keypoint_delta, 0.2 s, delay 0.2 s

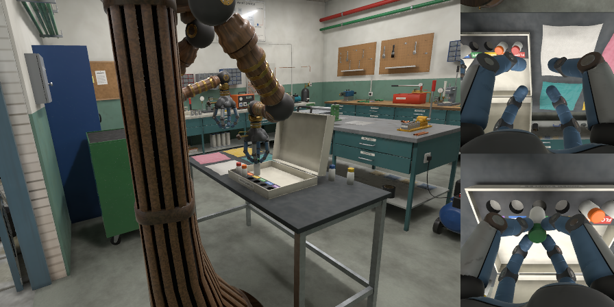R 124 427 1450, 0 100 0, 27 0 96, 25, tips 0 -22 178, 22 0 179, 0 22 179, -22 0 179. L -38 262 1679, 0 100 1, -96 0 28, 56, tips 0 37 179, 38 0 179, 0 -38 179, -38 0 179. Base. Camera 590, -1 26 97, 100 5 0

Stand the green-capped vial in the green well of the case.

R495524503504500515496500487t500511494i483500491m500483491r517500491 L501500499495499502504500499t500501500i501500500m500501500r499500500 B500500500
